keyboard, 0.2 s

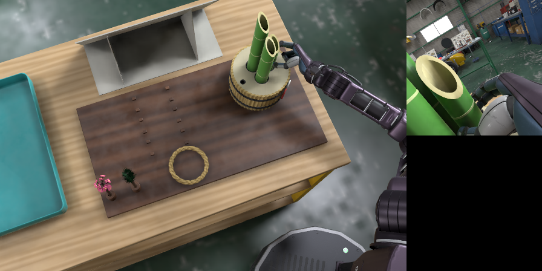R 210 1179 628, -94 34 9, 9 0 100, 31, tips 12 17 104, 20 61 105, 4 61 105, -9 36 47, -18 35 43. Base. Camera 1354, 1 95 31, 100 -1 0

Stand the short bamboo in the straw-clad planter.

> z5 thumb 0 -7 1 index 0 6 0 middle 0 5 1
